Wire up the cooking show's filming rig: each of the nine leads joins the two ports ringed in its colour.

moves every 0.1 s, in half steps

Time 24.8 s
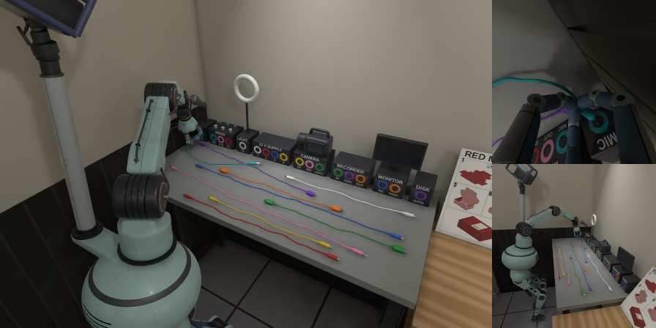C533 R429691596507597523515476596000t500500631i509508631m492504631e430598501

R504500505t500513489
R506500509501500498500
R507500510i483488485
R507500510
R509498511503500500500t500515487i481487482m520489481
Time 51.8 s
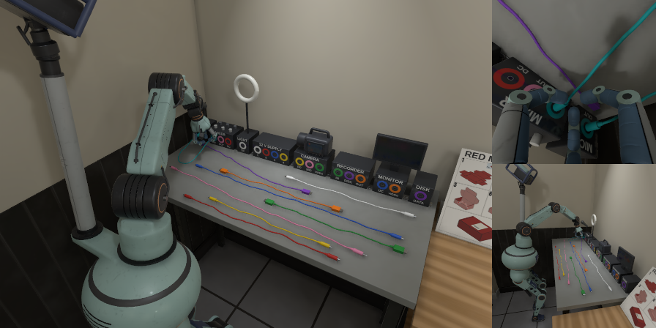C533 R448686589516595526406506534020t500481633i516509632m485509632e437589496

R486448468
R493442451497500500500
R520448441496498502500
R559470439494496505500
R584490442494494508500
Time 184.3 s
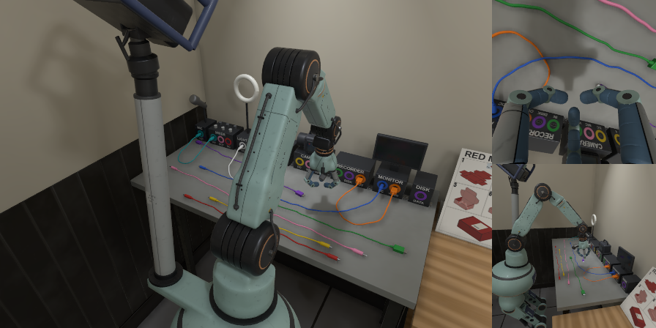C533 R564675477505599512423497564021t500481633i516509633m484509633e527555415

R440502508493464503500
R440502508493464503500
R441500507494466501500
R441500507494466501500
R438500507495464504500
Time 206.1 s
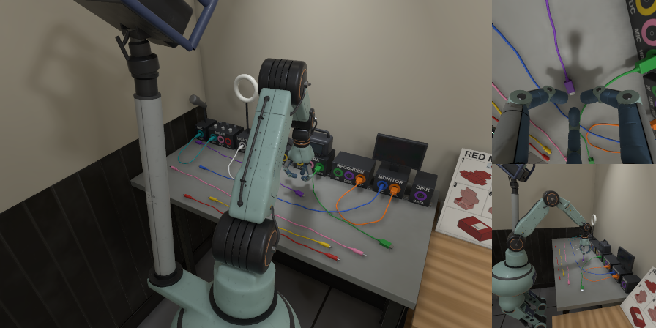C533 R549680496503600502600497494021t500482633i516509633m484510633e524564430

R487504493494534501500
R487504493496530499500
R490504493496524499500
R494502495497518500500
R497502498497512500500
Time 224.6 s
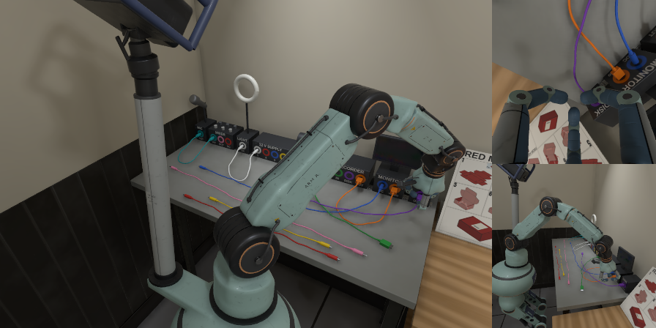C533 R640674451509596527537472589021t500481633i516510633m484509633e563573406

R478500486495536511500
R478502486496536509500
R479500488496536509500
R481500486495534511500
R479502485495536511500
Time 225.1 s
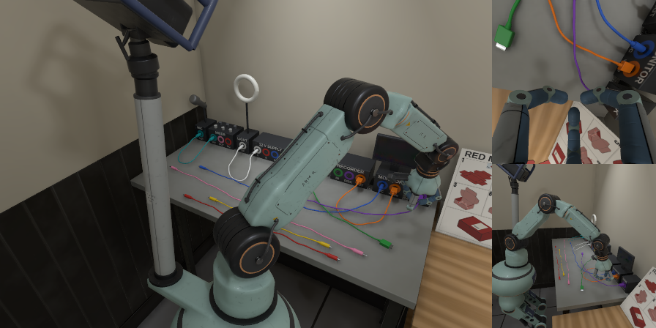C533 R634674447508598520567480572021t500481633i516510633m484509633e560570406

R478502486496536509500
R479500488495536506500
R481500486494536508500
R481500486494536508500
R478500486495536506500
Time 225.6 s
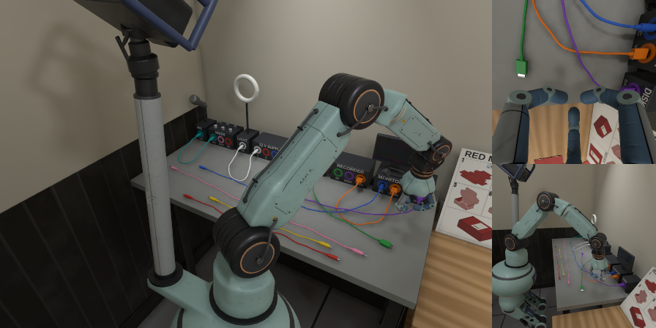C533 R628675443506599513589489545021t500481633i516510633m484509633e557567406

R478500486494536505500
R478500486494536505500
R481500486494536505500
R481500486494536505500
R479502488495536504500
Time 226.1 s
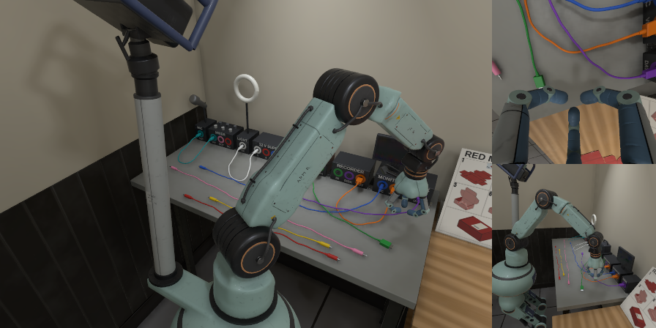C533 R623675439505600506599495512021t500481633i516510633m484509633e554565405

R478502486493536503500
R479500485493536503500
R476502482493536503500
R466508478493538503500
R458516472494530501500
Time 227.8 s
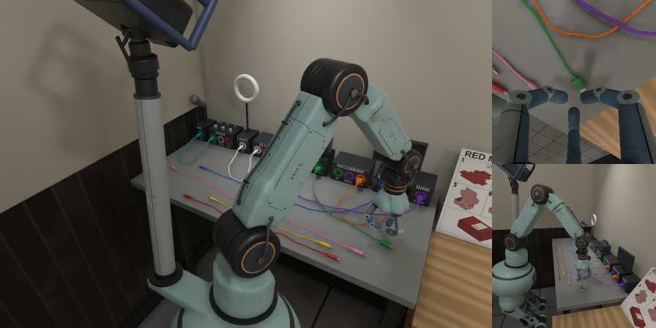C533 R605681427502600497595497470021t500481633i516510633m484509633e547559403

R495520504
R493540507500502500500m495503500
R490554510
R491554509500502500500i501500500
R495548504
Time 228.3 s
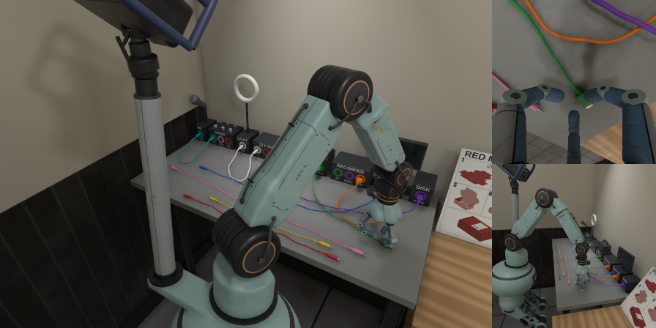C533 R603694428502600496595497468033t500475633i521512633m479512633e551563407

R497536500
R499524502
R499516502
R500514500
R500512500
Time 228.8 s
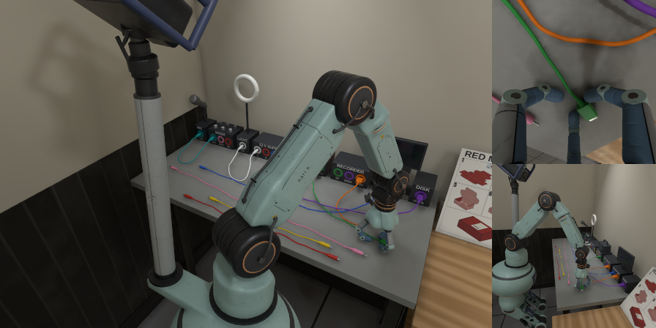C533 R603699429502600497595497468033t500476632i521512632m479512633e555567409

R500508500
hold
hold
Rt500504501i497498501m504498500
hold
Rt500504501i497498501m504498500
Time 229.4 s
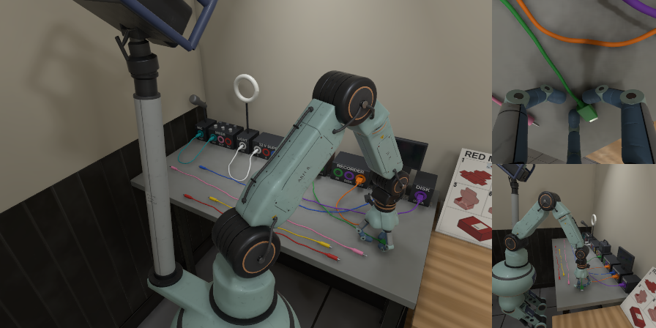C533 R603699429502600497595497468026t500479631i519511632m481511632e555567409

Rt500503501i497498501m504498500
Ri497498501m504498500
Rt500502501i497498501m504498500
Rt500502501i497498501m504498500
Rt500503501i499499501m500500501
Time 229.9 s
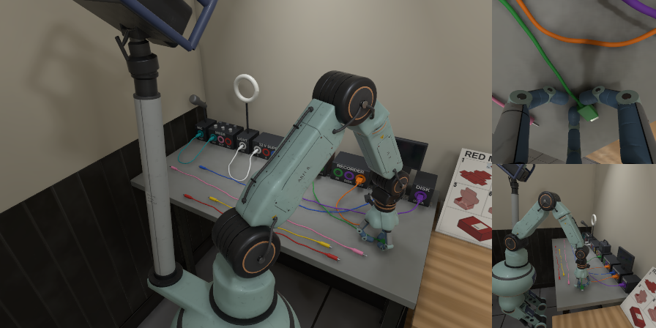C533 R603699429502600497595497468018t500483632i515509632m486508632e555567409

Rt500503501i501501501m499500500
Rt500503501
Rt500503501
Rt500503501
Rt500503501
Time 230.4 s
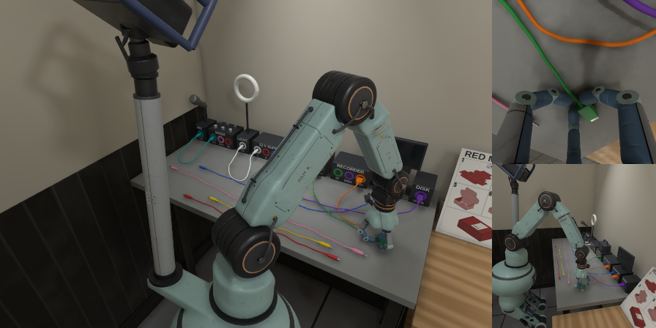C533 R603699429502600497595497468015t500488632i515509632m485509632e555567409

Rt500503501
Rt500503501
Rt500503501
Rt500503501
Rt500503501
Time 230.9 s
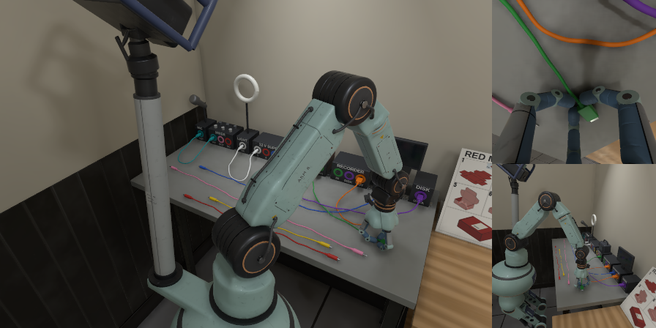C533 R603699429502600497595497468012t500493632i515509632m485509632e555567409

Rt500503501
Rt500504501
Rt500504501
Rt500504501
Rt500502499i496497499m505498498
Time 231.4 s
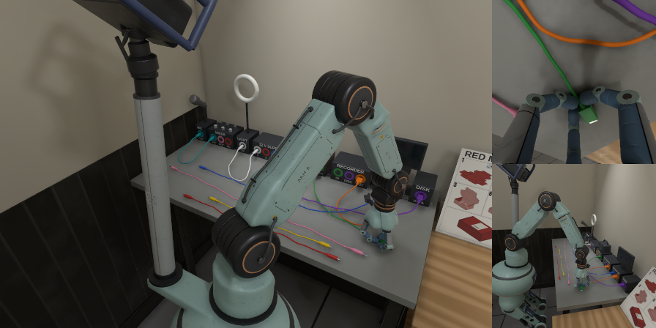C533 R603699429502600497595497468009t500499632i516509632m485509632e555567409

Rt500508494i487492492m514492491
Rt500513488i479488484m521488483
Rt500514487i479487482m520489483
Rt500514488i480487484
Rm518491485
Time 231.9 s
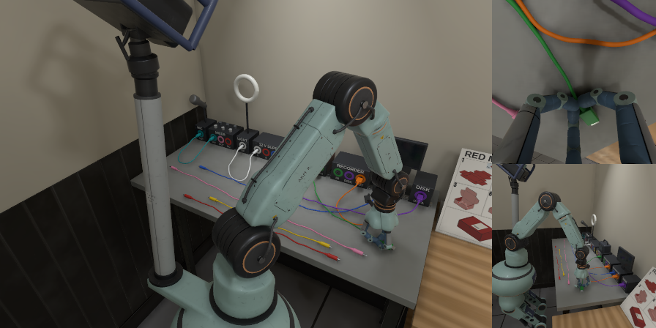C533 R603700429502600497595497468001t500500630i511508630m491505629e555567409

R501498498
R501492498
R500484500t500513490i482488486m517491486
R500472500t500510493i486490490m513494491
R500458500
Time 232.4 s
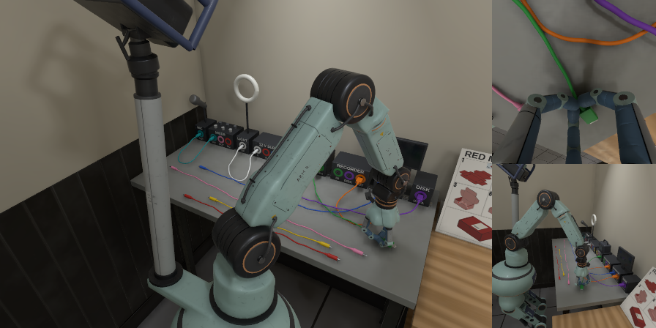C533 R603695429502600497595497468001t500501631i511508631m491505630e553565408

R500440500m513493490
R500434500t500511492
R500436500m514493489
R500446500t500511491
R500464500i485489488
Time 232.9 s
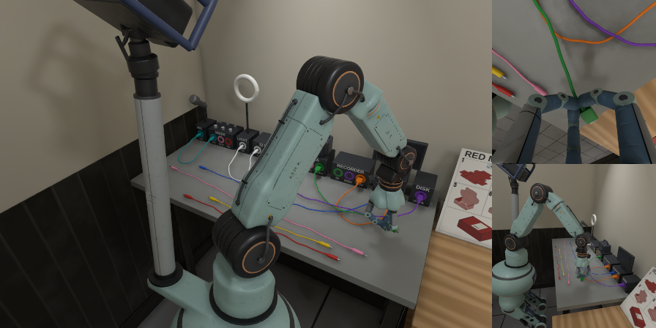C533 R603679429502600497595497468001t500501631i511509631m490505631e545558403

R500480500
R500490500
R500494500
hold
hold
R500500500
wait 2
R498500503500498500500
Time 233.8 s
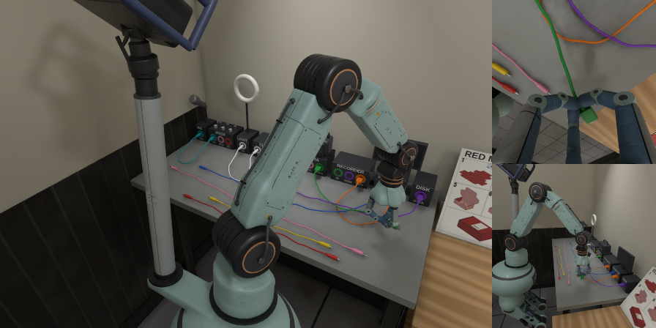C533 R603677429502600497595497468001t500501631i511509631m490505631e543556403

R497500508500492500500
R493500517503486500500
R488500523503480500500
R483500530503472500500
R481500536503466500500
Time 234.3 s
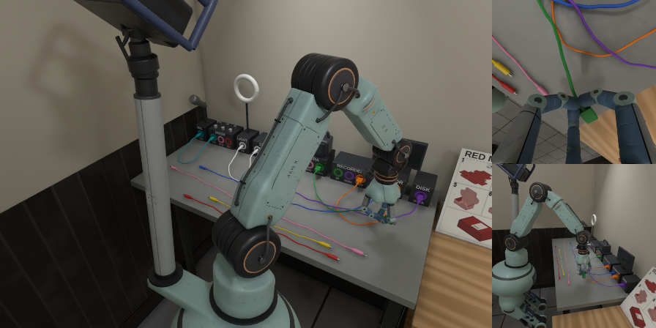C533 R600677434503600499599497484001t500501631i511509631m490505631e542556404

R482500539503464500500
R482502539504464501500
R482502539504466501500
R482500539503466500500
R482500539503464500500
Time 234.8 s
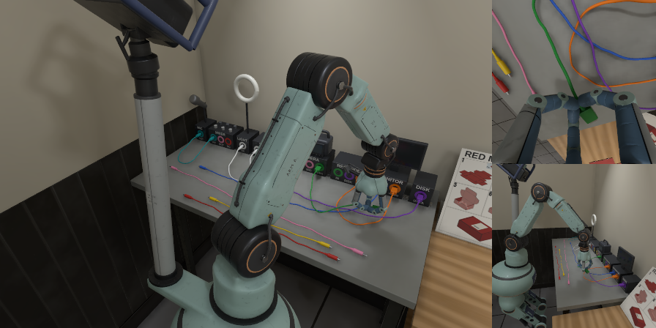C533 R595677445503600502598497517001t500501631i511509631m490505631e540556407

R480502538503464500500
R479502539504464498500
R481500540504464498500
R482500539504466498500
R482500539504466498500
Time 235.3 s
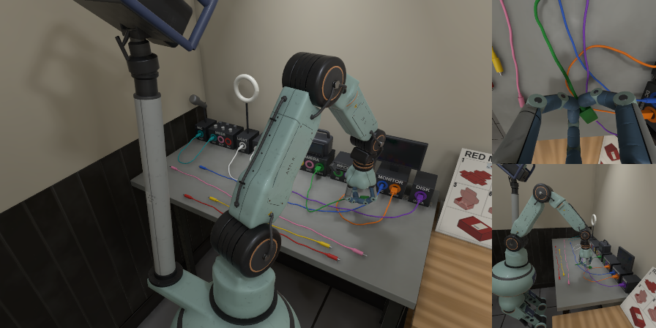C533 R590677455503600506587494549001t500501631i511509631m490505631e538557410

R482500539504464498500
R481500540502464497500
R480500538502464497500
R480502538504464498500
R482502539504466498500
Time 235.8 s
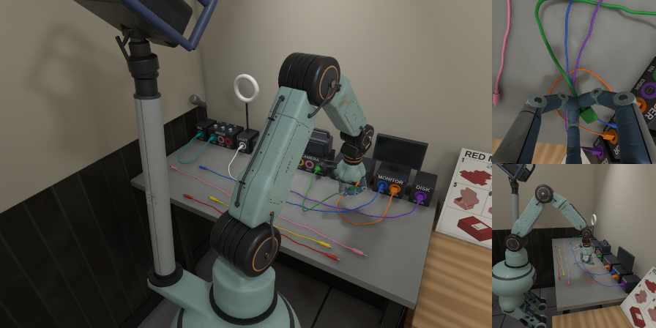C533 R584677466503599510565491575001t500501631i511509631m490505631e536558414

R482500539504466495500
R482500539504464495500
R479500539504464495500
R482502539504466495500
R482502539504466495500
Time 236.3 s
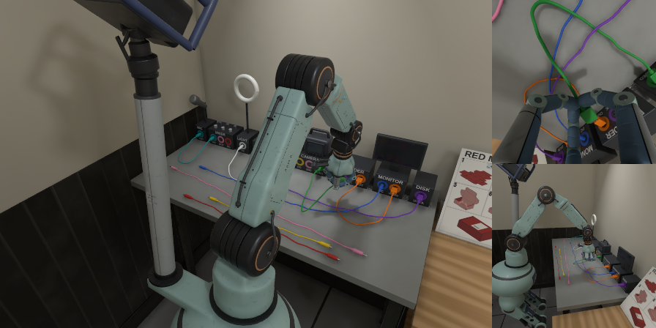C533 R579677477504599514536486592001t500501631i511509631m490505631e535559418

R482502539504466495500
R482508539504466495500
R490524537501474496500
R497538535501480496500
R505546528
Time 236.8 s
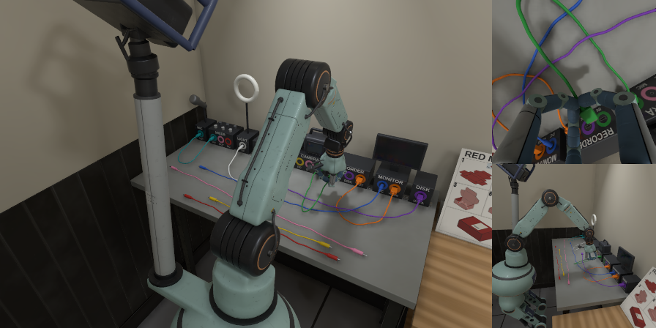C533 R576682487504599516509484598001t500501631i511509631m490505631e535564424

R507548517502496501500
R509538511
R507526507501500498500
R502514504
R500508503
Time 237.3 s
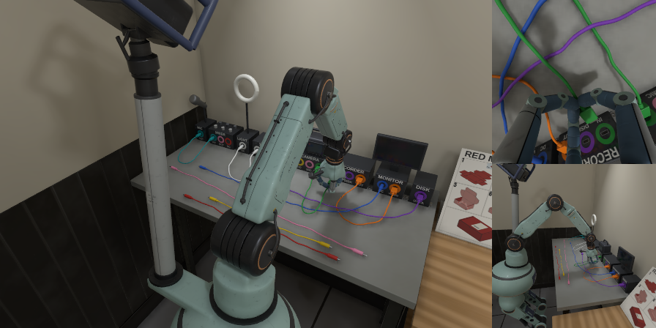C533 R577691491504599517507483598001t500501631i511509631m490505631e539570429

hold
hold
hold
hold
hold
R504498508500500503500
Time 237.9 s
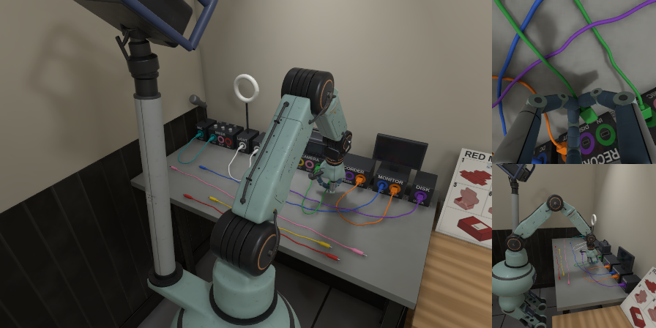C533 R578692491504599517508483598001t500501631i511509631m490505631e539570429

R510498517500498503500
R517498524499498504500
R521498530501498506500
R521498530503498507500
R517498527
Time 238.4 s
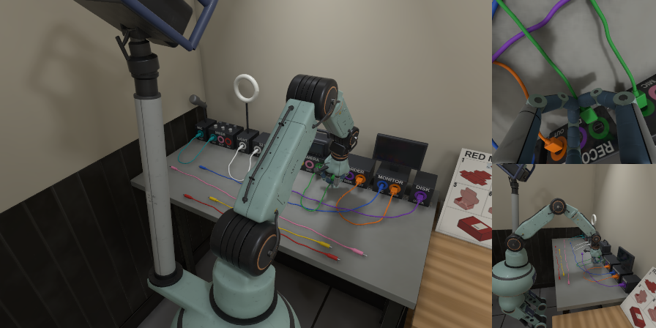C533 R582691498498598517507483598001t500501631i511509631m490505631e542575432

R513498519500498503500
R509498514
R507500510502500501500
R504500508
R504502505
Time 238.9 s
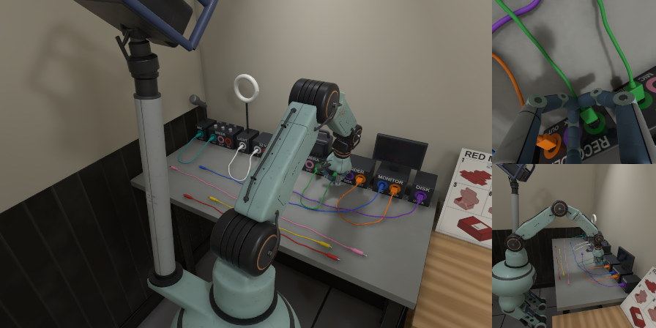C533 R584691502497598518506482598001t500501631i511509631m490505631e544579434

R502502504
R503502502
R503502502
R502500504
R502500504
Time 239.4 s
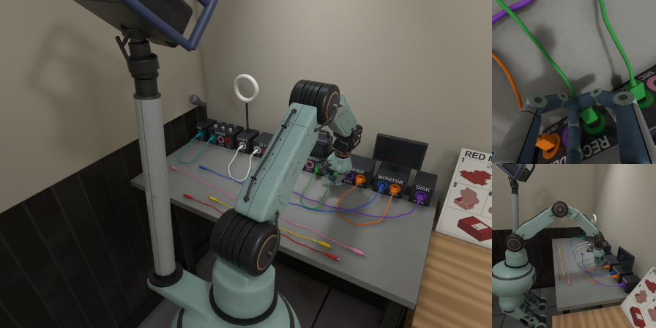C533 R585691502497598518506482598001t500501631i511509631m490505631e545580434

R502500504t500512490i484489487m515492488
Rt500513489i482488485m517491486
Rt500515487i480487482m519490483
Rt500516486i479486481m520490482
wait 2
R502498504505500496500
R504496505509500494500
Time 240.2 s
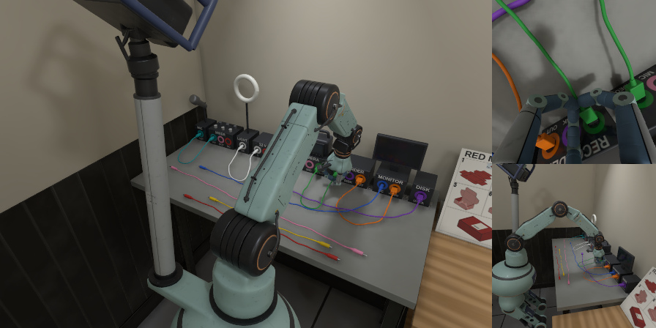C533 R585691503498598519506481598001t500501631i511509631m491504631e544579434

R503494507512500494500
R504494508513500492500
R506496509510500493500
R507498510507500493500
R511498513506500495500
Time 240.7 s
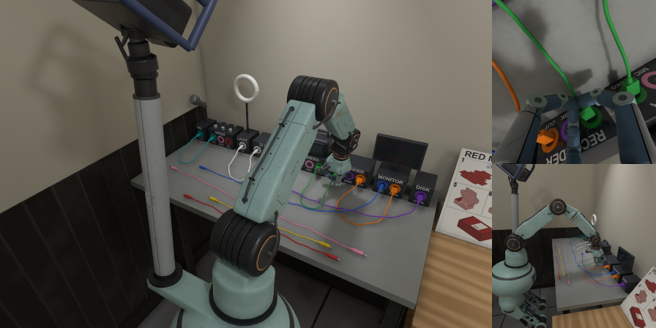C533 R585690503504596528504472596000t500501631i511508631m491504631e543576432

R511498515508500496500
R511498515508502496500
R511498515506502495500
R512498518506500495500
R510498517505500496500
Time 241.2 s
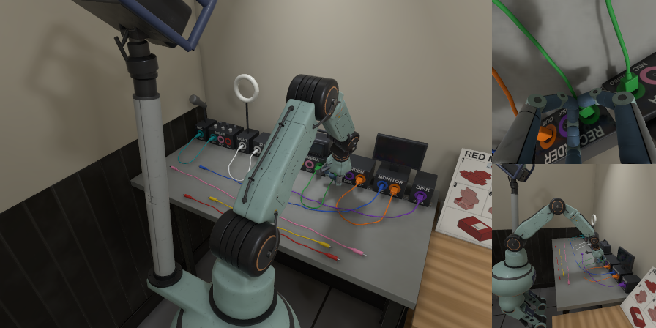C533 R586690505507594534503466594000t500500631i511508631m491503631e543575431

hold
hold
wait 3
R507498510
R504498508
R502496504
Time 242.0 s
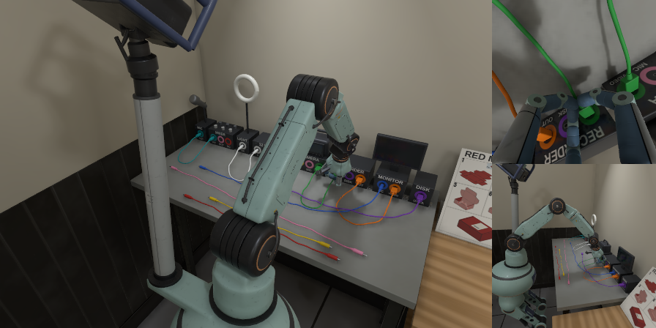C533 R586690505507593535503465594000t500500631i511508631m491503631e543575431

R500498500
R498498499
R498498499
R498498499
Rt500514489i482488485m517491485
Rt500511491i485489488m514493488
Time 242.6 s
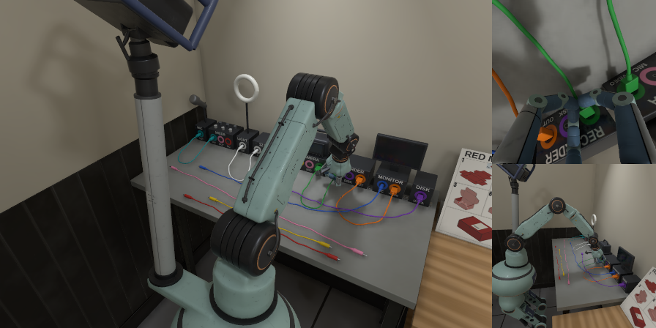C533 R586690504508593535503465594000t500501632i511508632m491504631e542574431

Rt500509493i488491491m511494491
Rt500506495i491493494m508496494
Rt500504497i494495496m505498497
Rt500503498i496496497m504499498
hold
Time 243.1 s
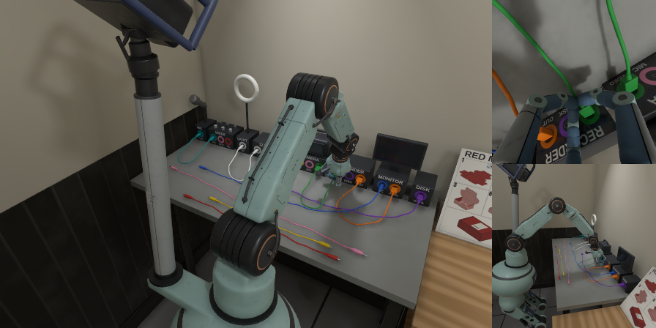C533 R586690504508593535503465594001t500500633i512508633m490505632e542574431

hold
Rt500498498i497497497m502500498
Rt500489500i501499499m498503500
Rt500483500i503501499m495504500
Rt500483501i503502500
Rt500486500i503501500m495504501
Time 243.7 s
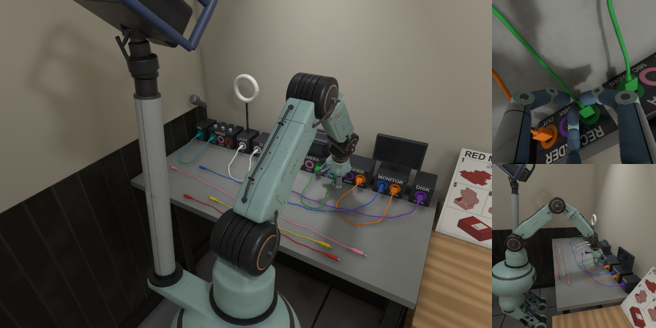C533 R586690504508593535503465594018t500483633i515509632m485507632e542574431

Rt500496500m497504502
hold
R500498500t500502500
R498490496
R496480492
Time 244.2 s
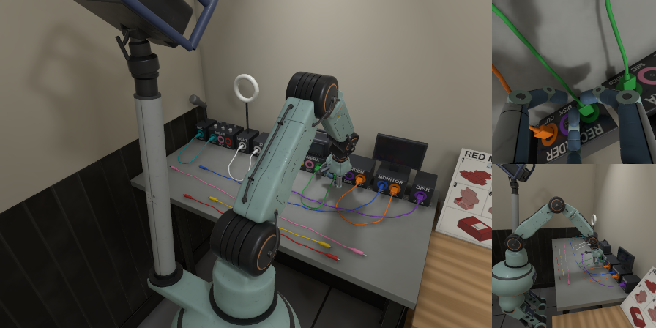C533 R586689504508593535503465594022t500481633i516509632m483510633e542573430

R489466485
R483454476m501500499
R472444467498494499500m501499499
R462442468495488496500
R456460486492478494500
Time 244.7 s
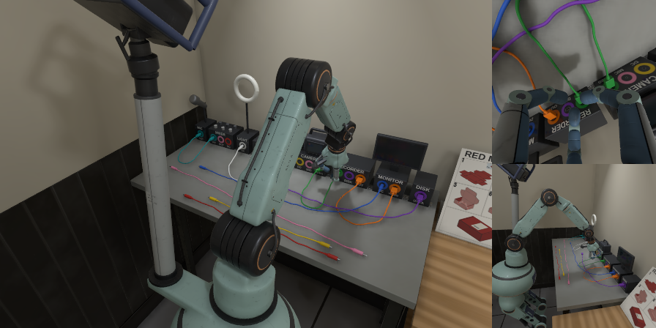C533 R578675496508594534496466594021t500481633i516509632m484510633e535562422

R458484504490470493500m500499500
R458496517487466493500
R462500519487466493500
R460500518487466493500
R460500518489466495500
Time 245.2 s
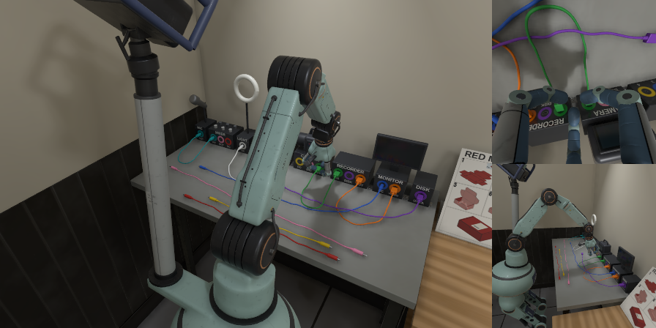C533 R567674500505597525464478591021t500481633i516509632m484509633e530562424

R459500520489464495500
R459502520489464495500
R459502520491464496500
R460502518491464496500
R462500519491466496500
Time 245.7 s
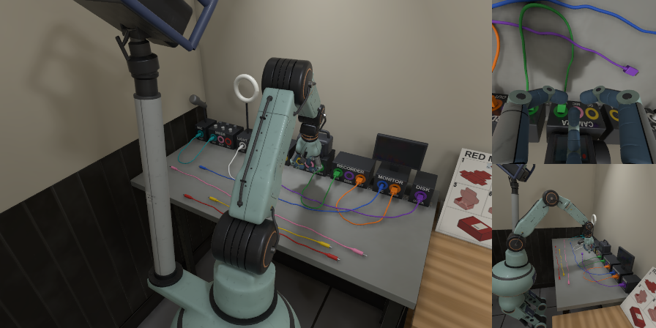C533 R556675505503599517435489575021t500481633i516509632m484509633e527564428

R460500518491466499500
R460500518491464499500
R460502518491464499500
R460502518490464500500
R459502520490464500500
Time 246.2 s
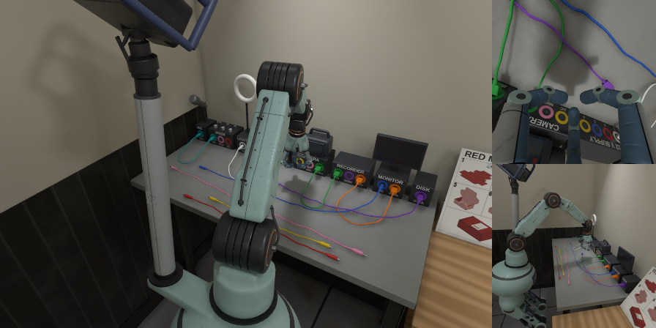C533 R544675510500600508413496549021t500481633i516509632m484509633e523567434

R451506524492466501500
R442512525492468501500
R440520526494478501500
R445526525500490500500
R460520518
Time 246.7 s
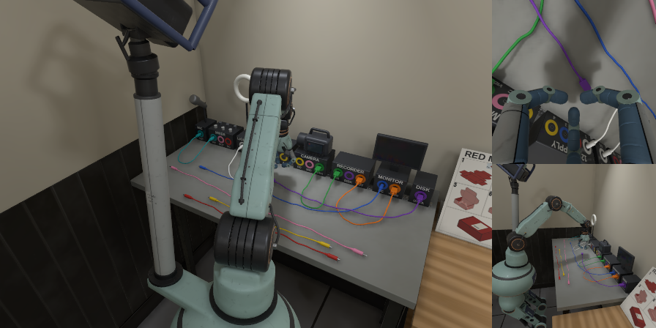C533 R530680516499600503405498530021t500481633i516509632m484509633e518572441

R475514511500500500500
R485508507
R492504504
R497502500
hold
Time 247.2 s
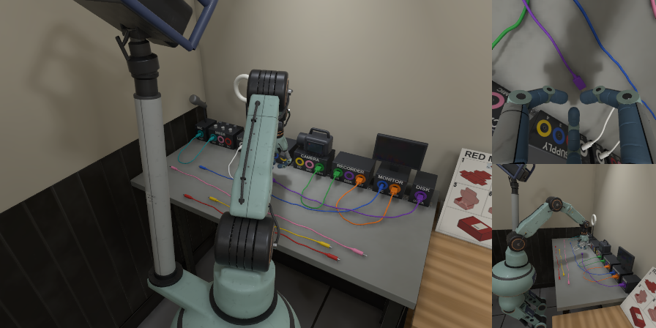C533 R527681517499600503405498531021t500481633i516509632m484509633e516574442

hold
hold
hold
R501508498t500494500i505503500m495503500
R504520495
R507538490502502501500
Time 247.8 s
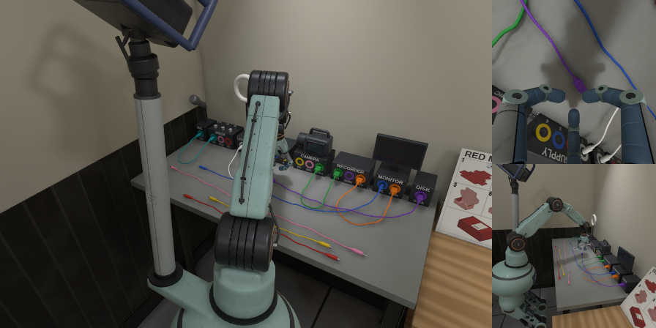C533 R527684517498600503405498531030t500476633i520511632m480511633e516574443

R508552489
R507554490
R505548494
R502536497
R500524500
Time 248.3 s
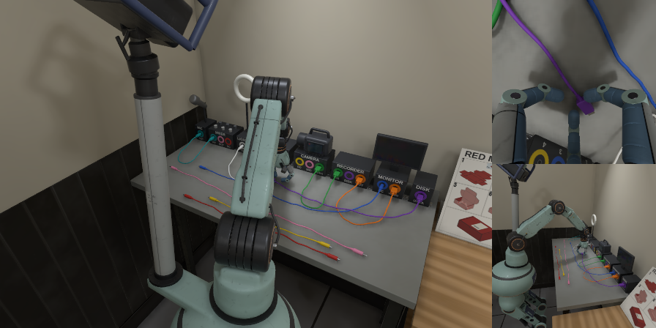C533 R528697515498600504405497531033t500475633i521512633m479512633e518579446

R500518500
R500514500
R500510500
R500508500
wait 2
Rt500505501i497498501m504498500
